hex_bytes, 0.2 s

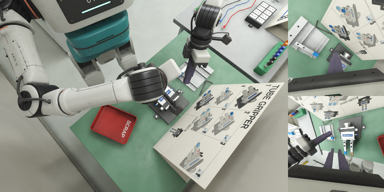R 83 490 254, 28 82 50, -78 50 -38, 18. L 198 591 288, -1 93 -36, 5 -36 -93, 0. Base. Camera 703, 2 94 34, 100 -3 0

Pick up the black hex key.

800800800800800800DC892F78C86F81A8FD971DFF800800800
